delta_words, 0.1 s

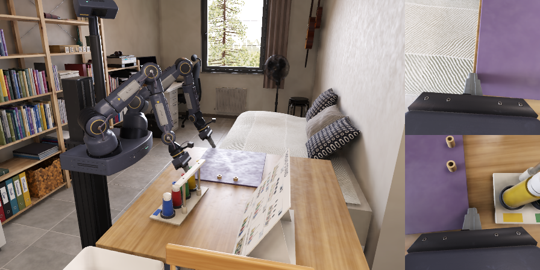R -52 627 1263, 49 85 -18, -29 -3 -96, 0. L 71 629 1700, 51 85 -11, -25 3 -97, 0. Base. Camera 1465, 0 31 95, 100 0 0

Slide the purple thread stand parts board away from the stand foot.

R right 33 down 1 away 2 tipaway 1 ccw 1 tipright 1 open 1 L right 25 near 21 tipnear 2 cw 1 B500500500
